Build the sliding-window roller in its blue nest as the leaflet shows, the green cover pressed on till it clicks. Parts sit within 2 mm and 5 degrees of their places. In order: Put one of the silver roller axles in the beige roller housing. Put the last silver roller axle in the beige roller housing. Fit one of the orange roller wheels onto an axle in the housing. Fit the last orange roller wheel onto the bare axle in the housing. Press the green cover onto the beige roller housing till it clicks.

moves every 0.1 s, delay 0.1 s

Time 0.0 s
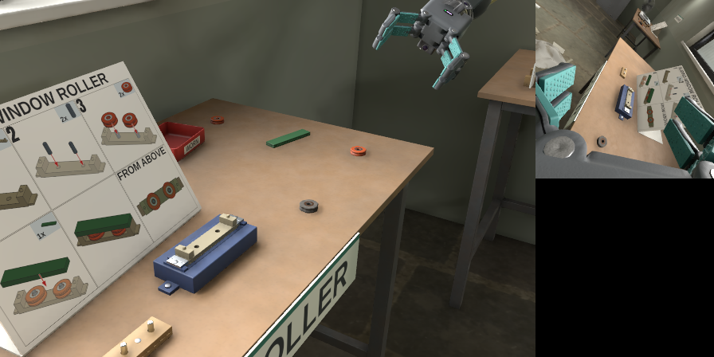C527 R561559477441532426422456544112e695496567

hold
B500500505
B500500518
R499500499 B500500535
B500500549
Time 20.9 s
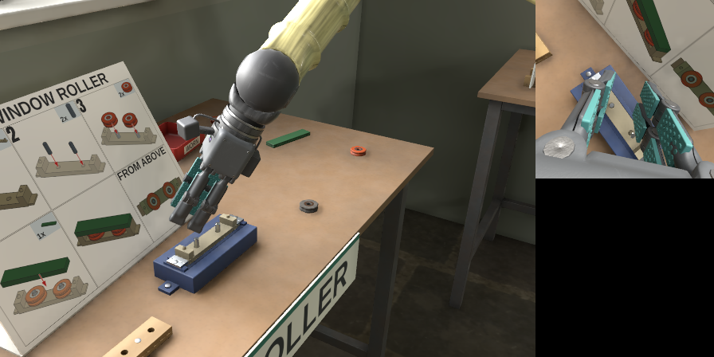C527 R473606437449586495489499599037e573506525

R510495550499507500524
R508499552500507500500
R507500551501507500500
R507501553501507500500
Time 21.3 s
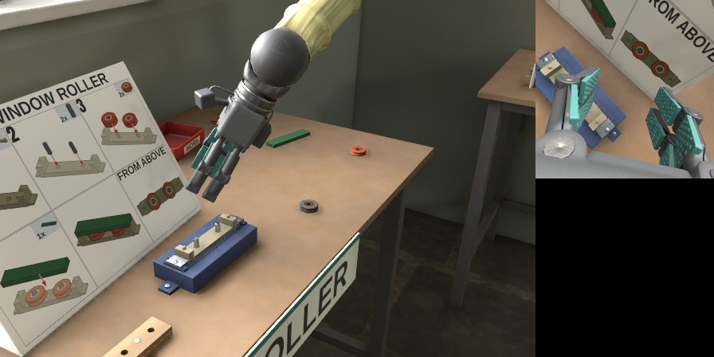C527 R477604459449586499499500600070e584504538

R506502554500507500500
R504503553500507500500
R502503552501507500500
R501503553501507500500e521508522
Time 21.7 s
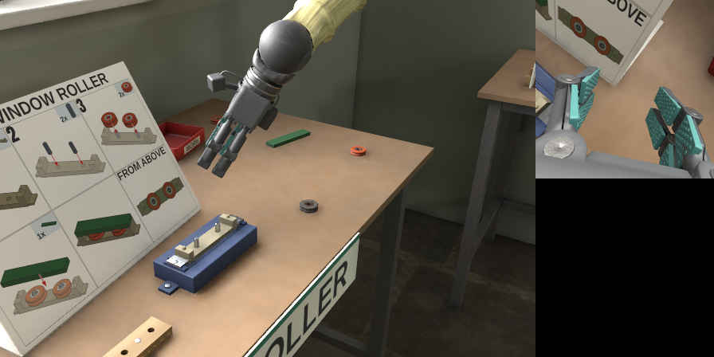C527 R479605483449586505510500600070e595506549

R500503553500507500500
R498503553500507500500
R496503552501506500500
R495503552501507500500
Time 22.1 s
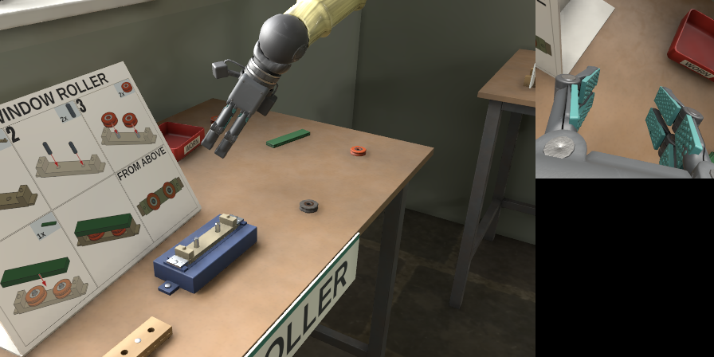C527 R479606506449586510520500598070e603510558

R495502552500507500500
R494502552500507500500
R494503553501507501500
R493502552501507501500
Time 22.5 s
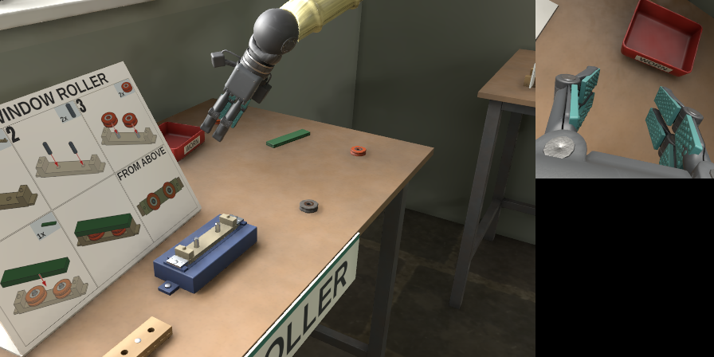C527 R476607529451586515530500595070e608513562

R492501552501507500500
R492501552501507500500
R493502551500507501500
R493502552500507501500
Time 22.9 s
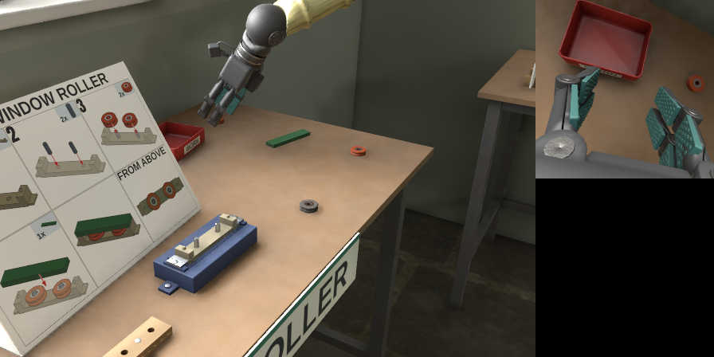C527 R473608552452585521539500592070e610517565

R492501552501507500500
R492502551501507500500
R493504550501507501500
R494506546501506501500
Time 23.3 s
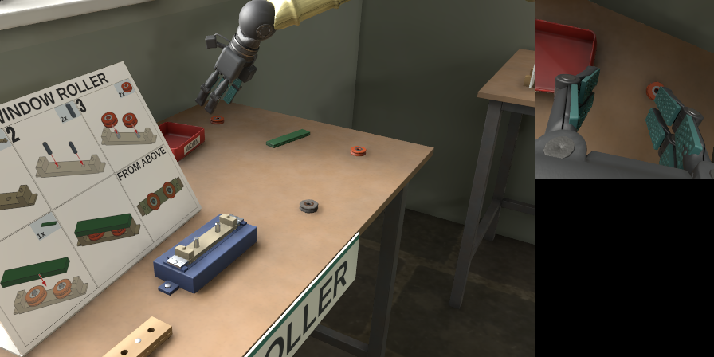C527 R469610575455585525549500587070e609523566

R495509538501505500500
R496509523501503500500
R498507508
R499503500
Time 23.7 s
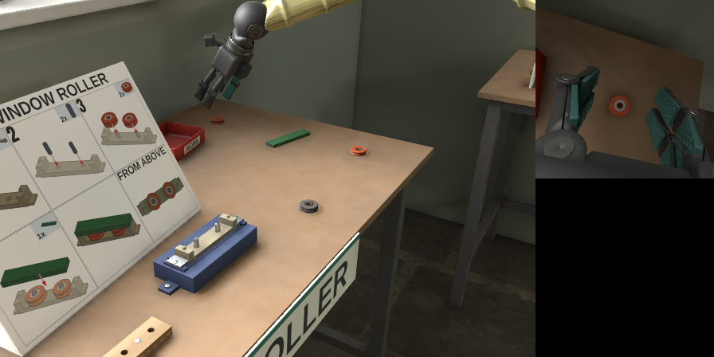C527 R467614589456585528554500584070e606527566

hold
hold
hold
hold
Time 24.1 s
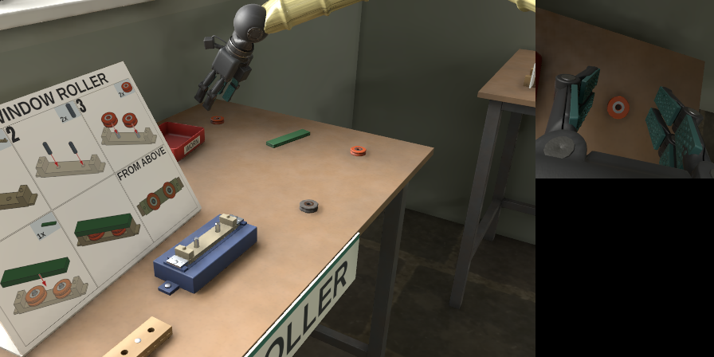C527 R467614589456585529554500584070e606527566

hold
hold
R499499499
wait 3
R500507500500500500490
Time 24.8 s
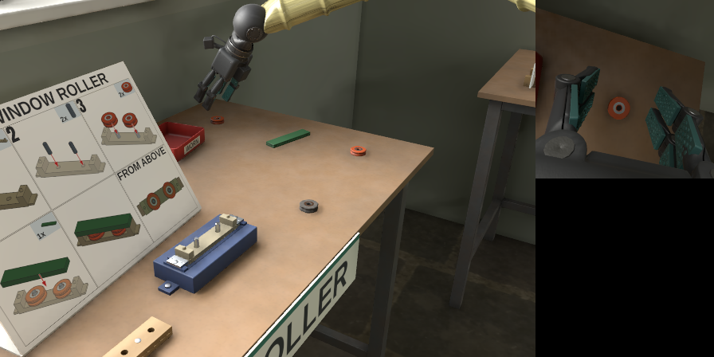C527 R467614589456585529554500584070e606527566

R500516501500500500481
R500520501
R500518500500500500493
R500513500
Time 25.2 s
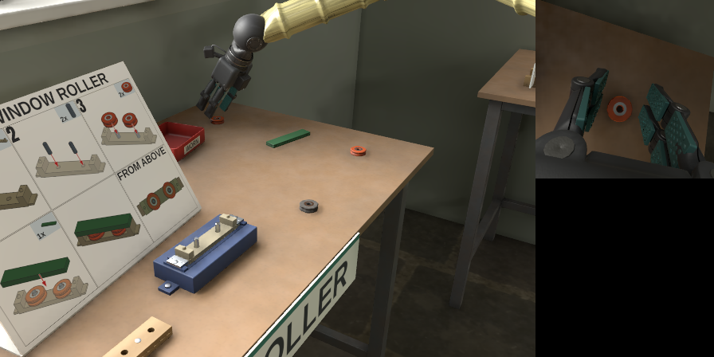C527 R467622590456585529554500584049e604531566

R500508500
R501505499
hold
hold
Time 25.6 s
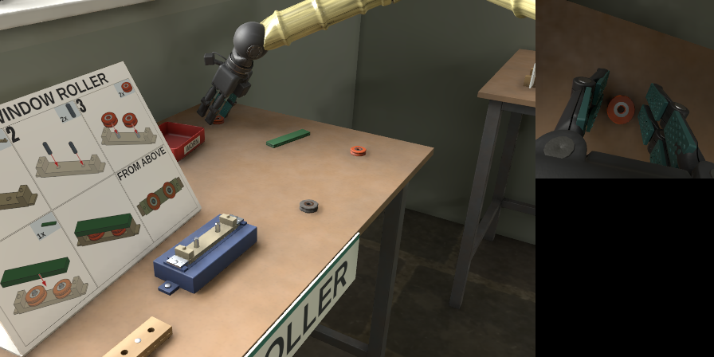C527 R467624590456585529554500584049e604532566

R500500499500500500460
R500500499500500500460
R500500500500500500460
R500499500500501500465
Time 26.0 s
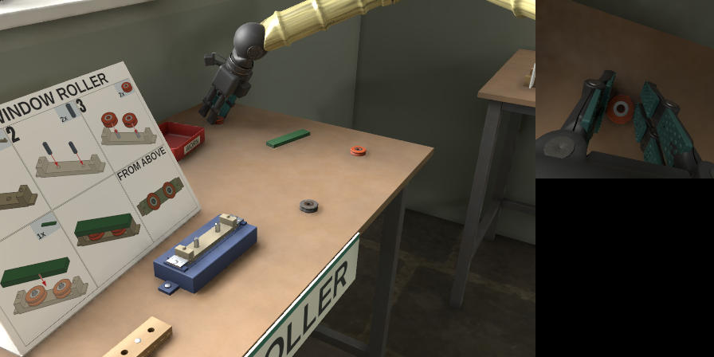C527 R467624590456585529554500584034e604532566

hold
hold
hold
R501489496500498500500
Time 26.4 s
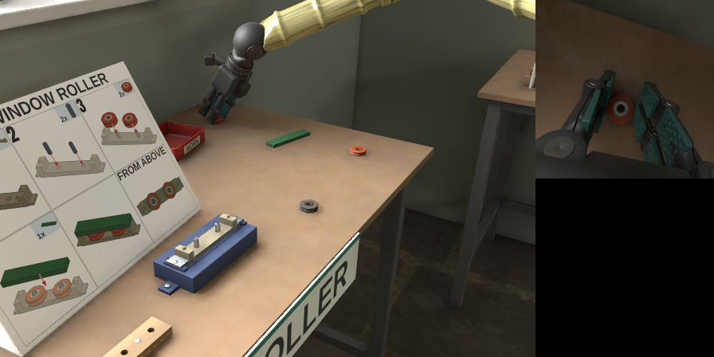C527 R467624590456585529555500584034e604532566

R501479489500496500500
R502474475500493500500
R503477460500491500500
R505484452500489500500
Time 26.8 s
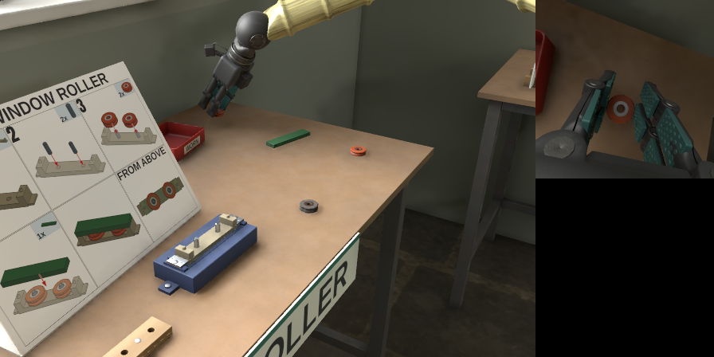C527 R468615580453585525546500589034e608526567

R505490448500488500500e509492503
R506494447500488500500e506494502
R506496446499488499500
R506497445499488499500
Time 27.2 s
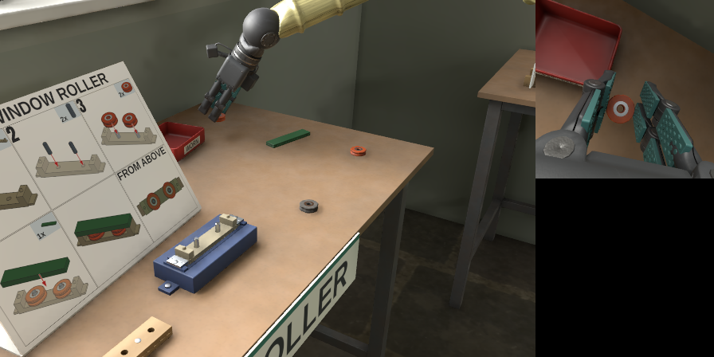C527 R471612557450585517530499595034e610522567

R507498445499488500500
R507497446500489500500
R507496446500488500500
R507496445499488500500
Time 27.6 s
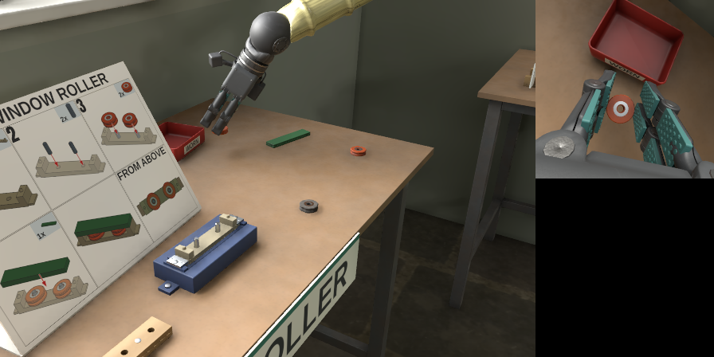C527 R474610533447585508513499599034e609518565

R507495446499488499500
R507494446499488499500
R507494447500488500500
R506494446500488500500
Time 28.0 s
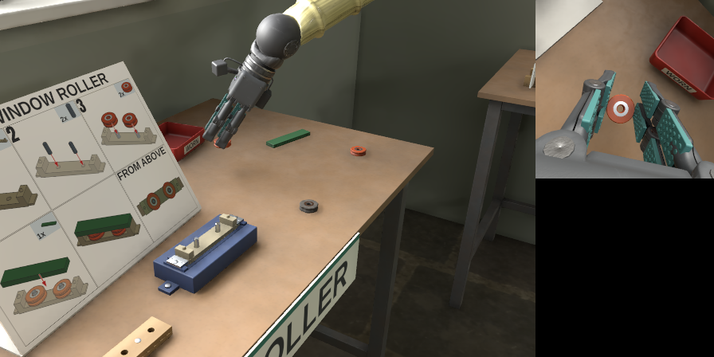C527 R477608510447585498495499600034e606515562

R505494445499488500500
R504494446499489500500
R504494446500488500500
R502494446500488500500e482499486
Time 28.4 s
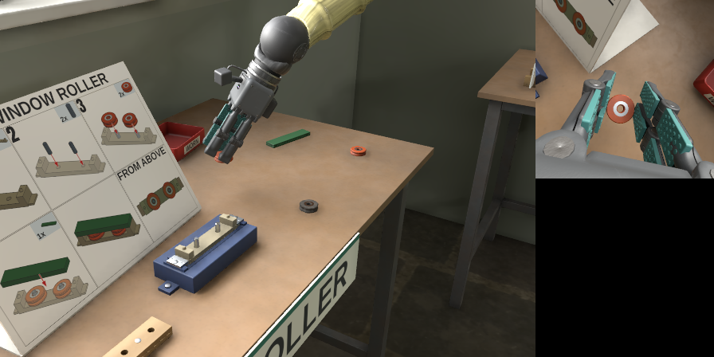C527 R479606486448585489477499597034e600512557

R500495446499488499500
R498497446499488499500
R496497446500489500500
R495498446500489501500
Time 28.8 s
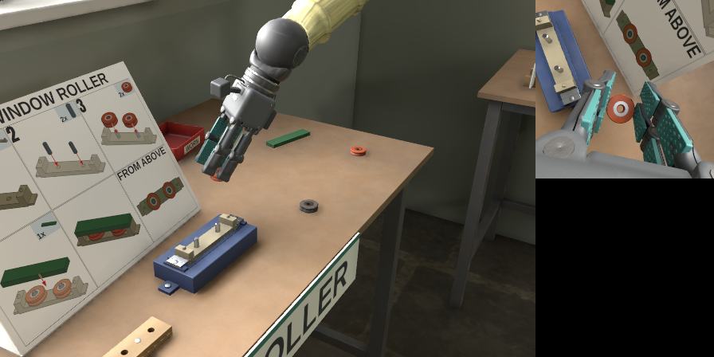C527 R479604463452585480461500592034e590512548

R493498446500488500500
R492501447500488500500
R491503449499489500500
R491506454499490500500
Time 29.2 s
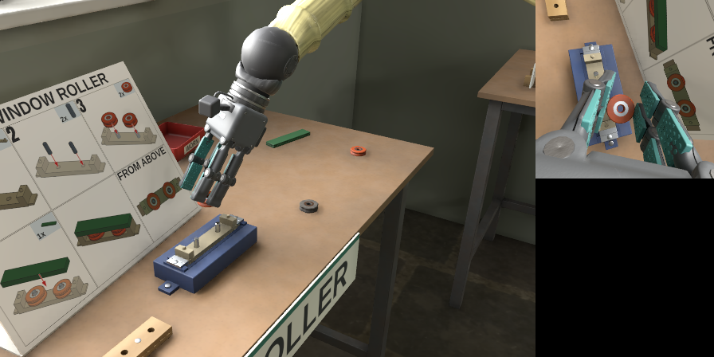C527 R475604439456585472445500584034e578514537

R492507462499491501500
R495507478500495501500
R498505491
hold
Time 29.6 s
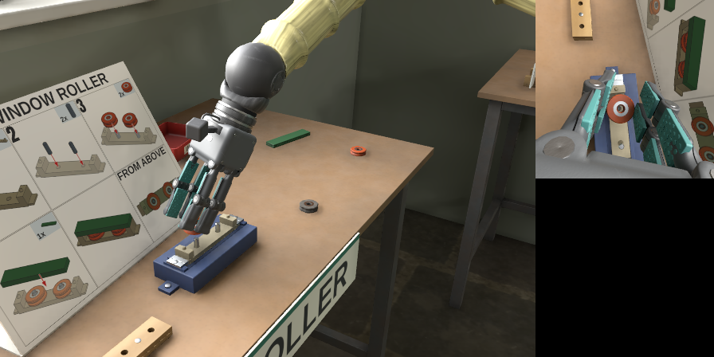C527 R473607428458585468439499579034e572517531

hold
R500500500
hold
R500500501
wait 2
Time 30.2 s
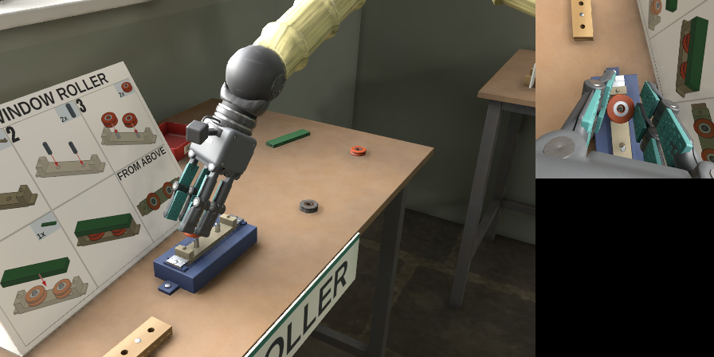C527 R473607429458585468439499579034e572517531

hold
hold
R501500500
hold
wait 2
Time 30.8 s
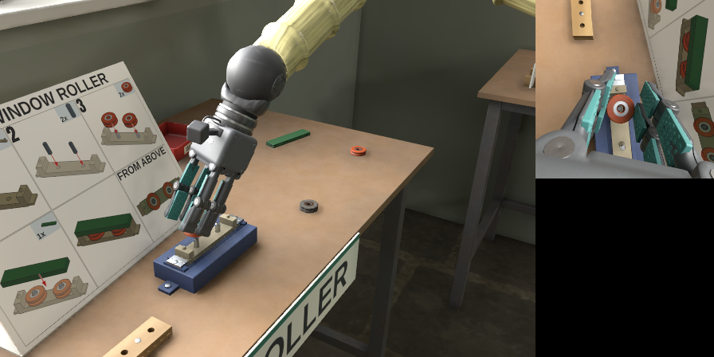C527 R473608429458585468439499579034e572517531

R500504500
R500508500
R500509500
R500508500
R500508500
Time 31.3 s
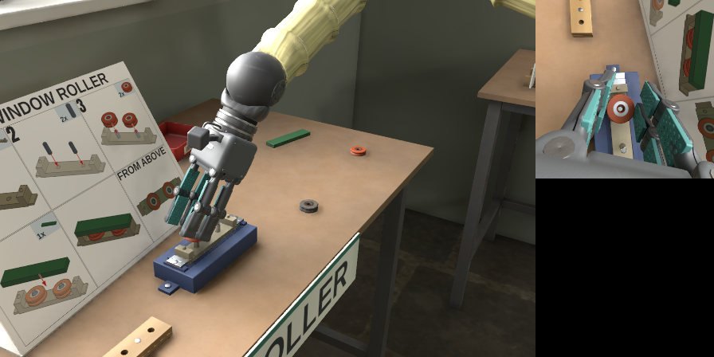C527 R473611429458585468439499579034e571519531

R500508500
R500509500
R500508500
R500504500
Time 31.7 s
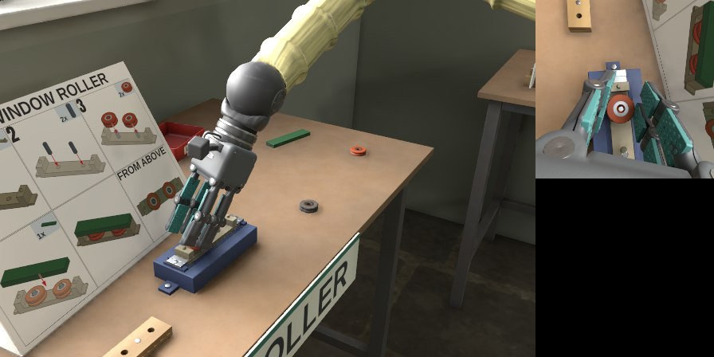C527 R473615429458585468439499579034e570521530

R500502500
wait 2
R500501500500500500512
R500500500
hold
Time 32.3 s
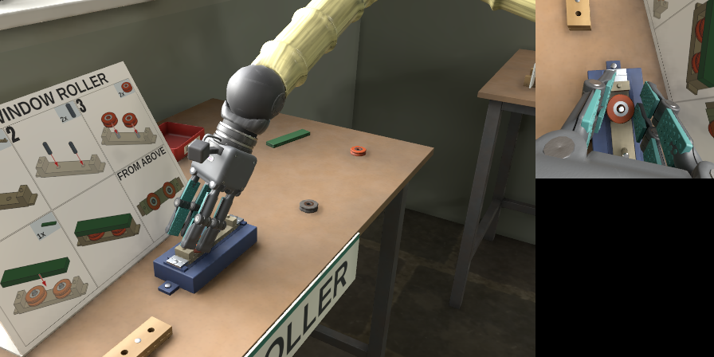C527 R473615429458585468439499579044e570521530

hold
hold
hold
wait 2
R500492499
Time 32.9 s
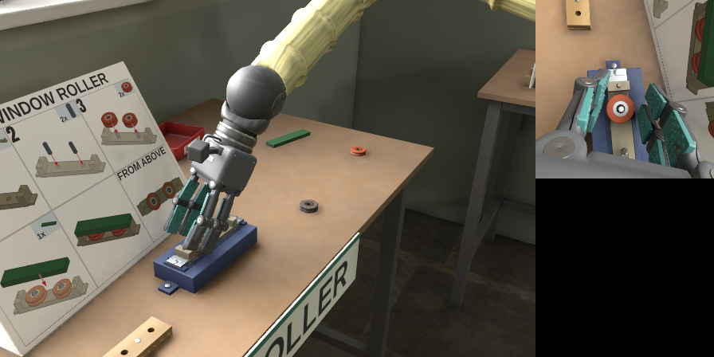C527 R473615429458585468439499579046e570521530

R501484500500500500504
R503480504500501500500
R507480510500503499507
R516482524500508499500
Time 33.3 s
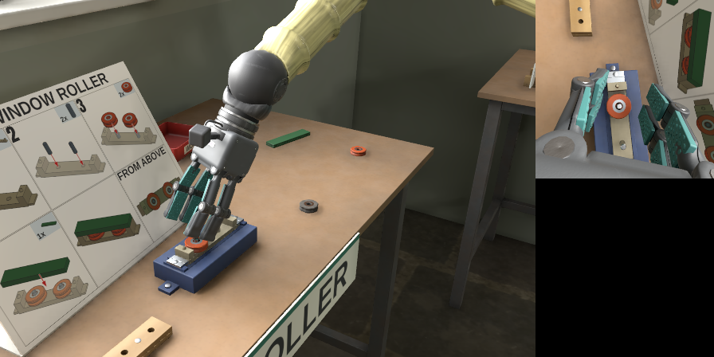C527 R475607431458585469440500580058e573516532

R525485537500512499507
R530489543501514499500e533479526
R532493545501515499505
R532498546501515499500
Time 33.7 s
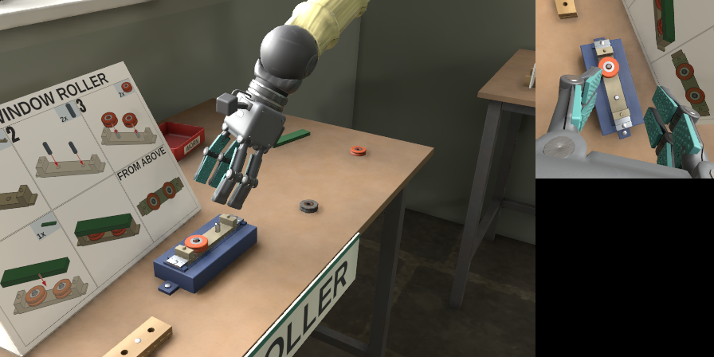C527 R487602449453586478458500591070e587507543

R532500546500515499500
R533500547500515498500
R533501548501515498500
R532501546501515498500
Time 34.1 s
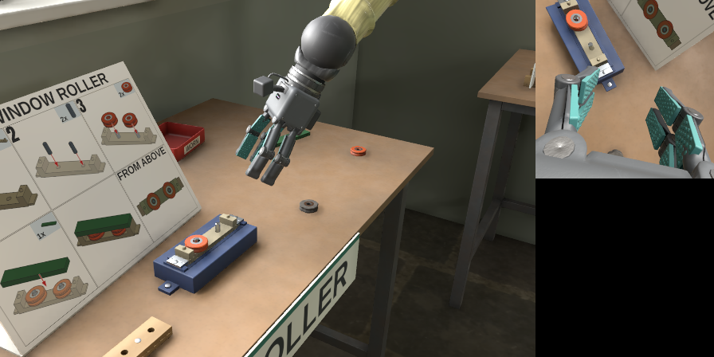C527 R501602469450586489479500598070e604503555

R532502547501515498500e538501525
R533502547501515498500
R533503547501515499500
R532503546500515499500
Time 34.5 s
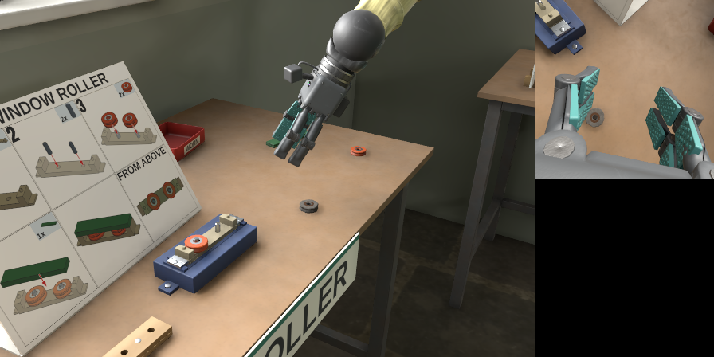C527 R515603490450587501501500600070e621504566

R533504546500516498500
R533504547501515498500
R533505547501515498500
R533505547500516498500e544514517
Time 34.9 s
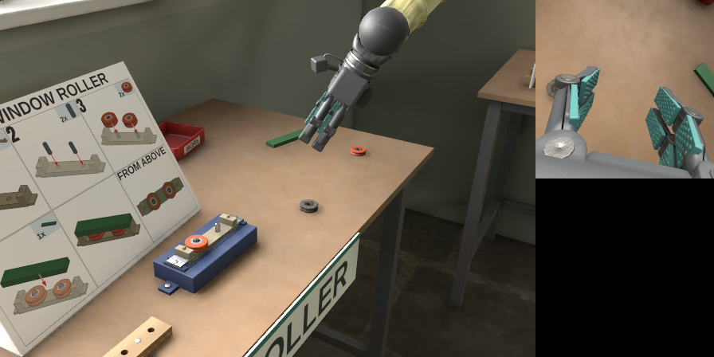C527 R530605510453588511524500597070e641507574

R533506547500516498500
R532507547501515499500
R532509546501515498500
R530511543500514498500
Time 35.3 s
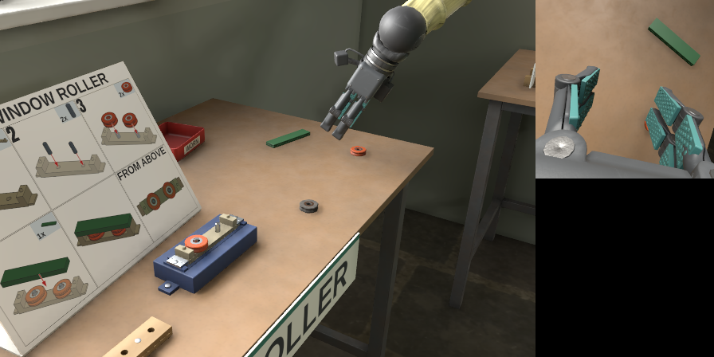C527 R544608530458589521545500589070e661514581

R527514538500513499500
R519515526501510499500
R509513512501505499500
R502507503
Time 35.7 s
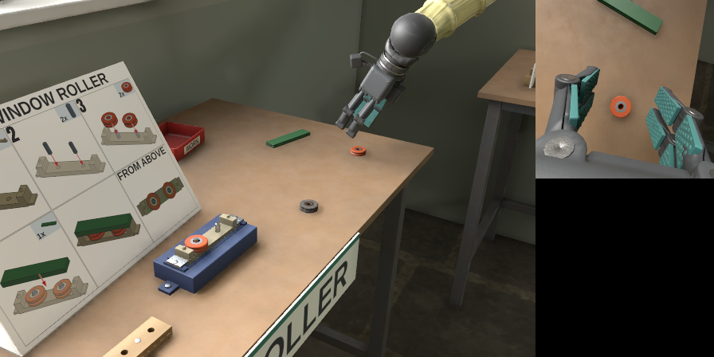C527 R552614542462589526557500582070e671521583

hold
R500500500
hold
hold
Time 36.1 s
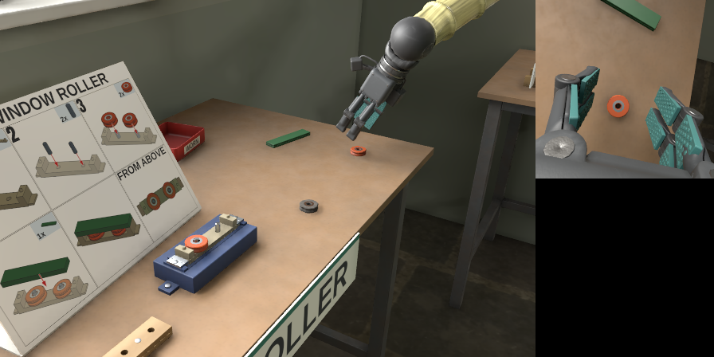C527 R552614542463589526557500582070e670521583

hold
R499499499
R498499499
hold
hold
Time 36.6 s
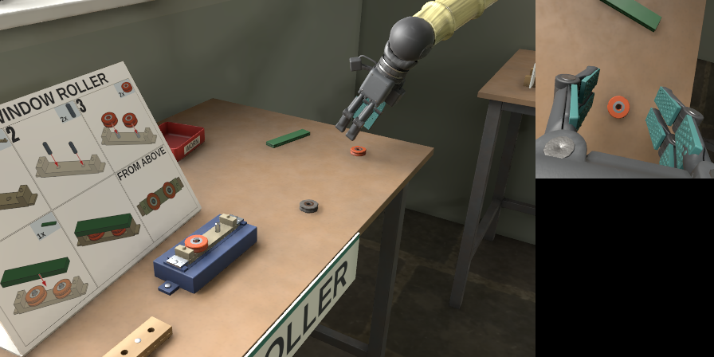C527 R552614542463589526557500582070e670520583

hold
R501508500500500500490
R501517500500500500480
R500520500e495510503
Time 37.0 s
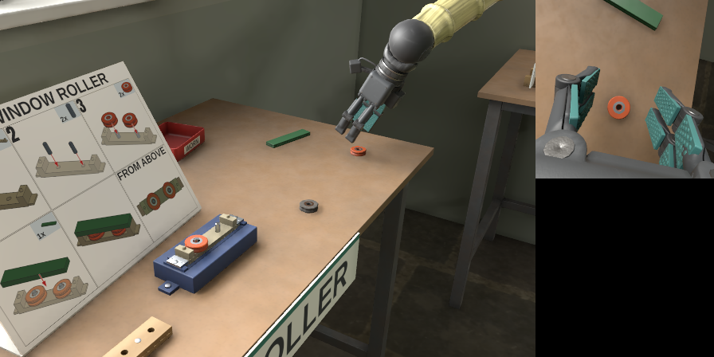C527 R552618542463589526557500582054e669522583

R500518500500500500495
R501513500
R500508499
R500505499
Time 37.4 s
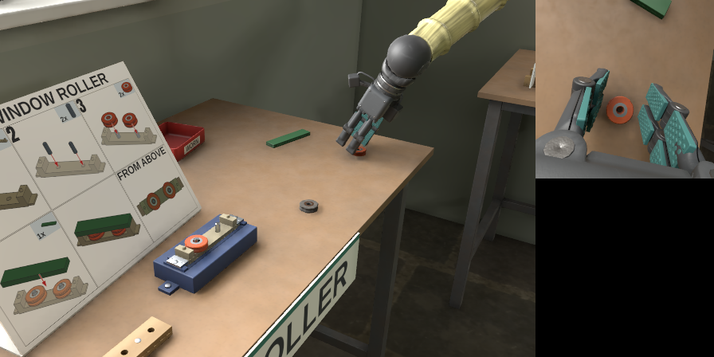C527 R552624542463589526557500582049e667524584

hold
hold
R500500499500500500460
R500500499500500500460
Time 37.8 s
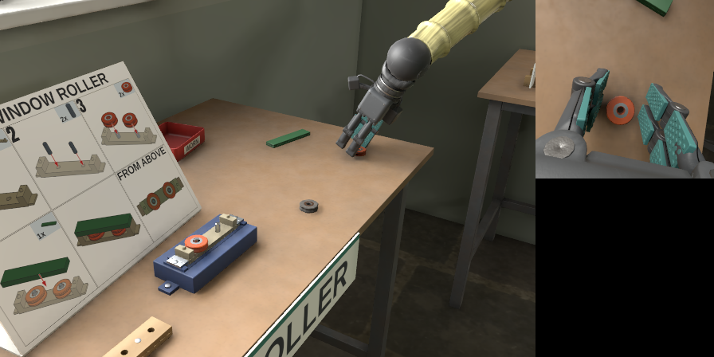C527 R552625542463589526557500582049e666525584

R500500499500500500460
R500499500500500500464
hold
hold
R500500499
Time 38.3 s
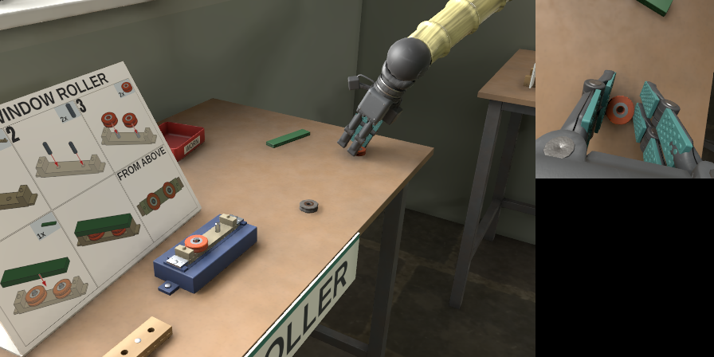C527 R552625542463589526557500582034e666525584

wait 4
R498489496500498500500
R493478492500496500500
R484474481500492500500
R475477470500487500500
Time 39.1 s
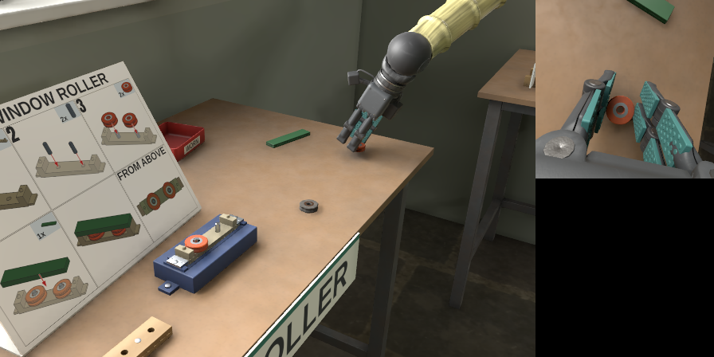C527 R550619540462589524554500584034e665520583

R468483462500485500500
R466491459500485500500
R466495457500484500500
R467497457499484500500e457492487
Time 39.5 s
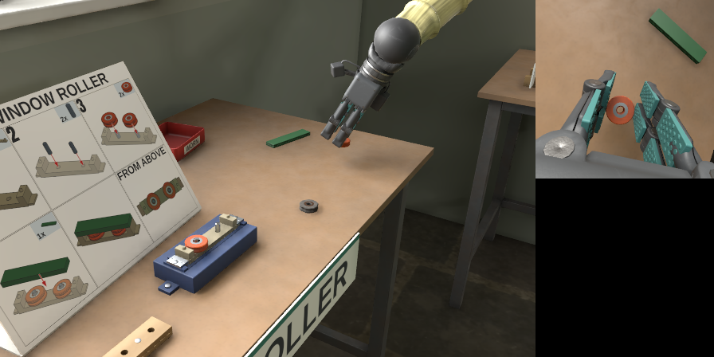C527 R536613523458589516534499594034e646511577

R467498456499484501500
R467498456499484501500
R468498455500484500500
R468497454500484500500
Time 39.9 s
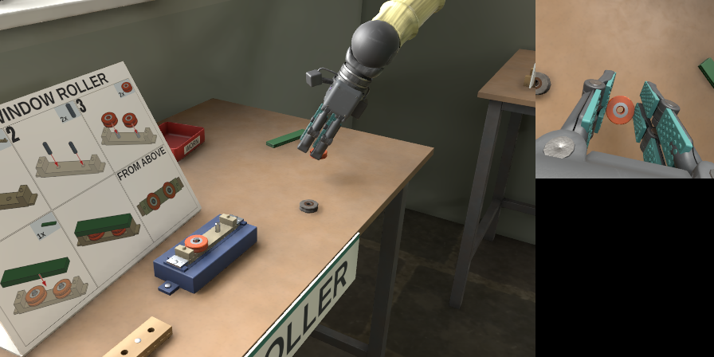C527 R522612504455589505510499599034e627507570

R470497454499485501500
R471496455499485501500
R471495455499484500500e464500480
R471494455499484500500e466502480
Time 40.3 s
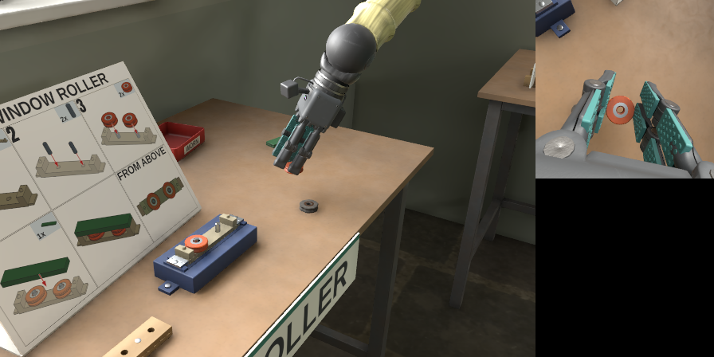C527 R509610484455589495487499599034e610505560

R471495454500484501500e465502478
R472494455500485501500e466503477
R471494455499485500500
R470494456499485500500
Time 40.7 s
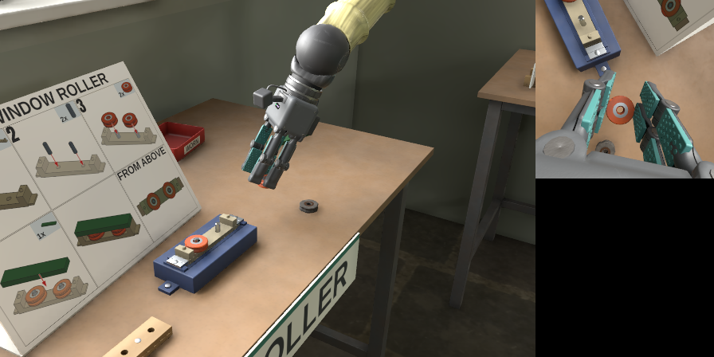C527 R496608464458589485464499593034e595507550

R470495456500485501500
R471497457500485501500
R475500463499487501500
R480504472499490501500
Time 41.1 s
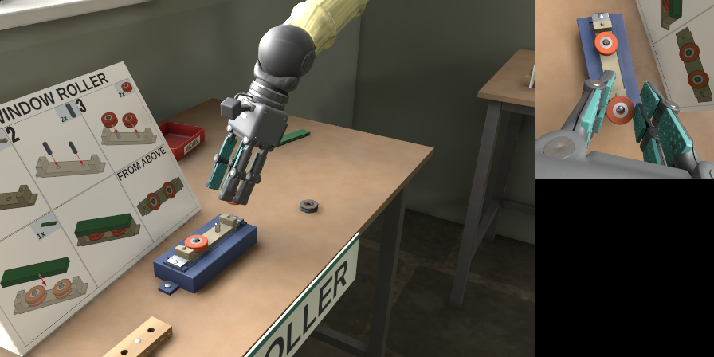C527 R484606445463589475444500583034e581512539

R489505485
R496504493500498500500
R499502498500499500500
hold
